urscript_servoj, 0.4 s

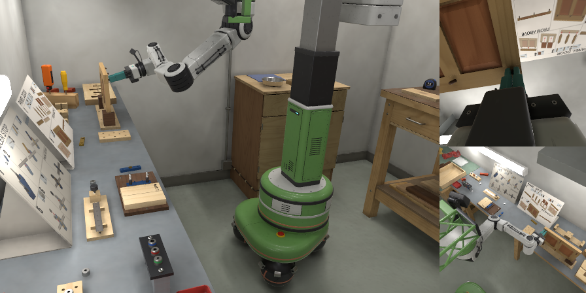R joints -30 60 94 123 13 -94 102, 854 -208 228, 96 0 -27, -1 100 0, 6. Torso joints 504. Base. Camera 1001 1582 622, -33 -86 -38, -94 35 4
servoj([-0.5304, 1.0482, 1.6465, 2.1407, 0.2216, -1.6389, 1.7759])
rq_move(238)
set_torso([0.504])
set_base([0.000, 0.000, 0.0000])

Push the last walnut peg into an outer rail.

rq_move(210)
set_base([0.000, 0.000, -0.0001])
